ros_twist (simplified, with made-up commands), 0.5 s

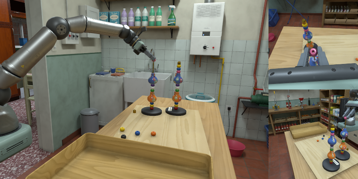R 574 -541 334, 13 -76 -64, -98 -17 0, 22. Camera -515 -803 406, 92 32 -22, 33 -94 2

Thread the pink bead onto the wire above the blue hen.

twist: {linear: {x: 0.000, y: 0.000, z: -0.111}, angular: {x: 0.00, y: 0.00, z: 0.00}}
gripper: {position: 0.000}
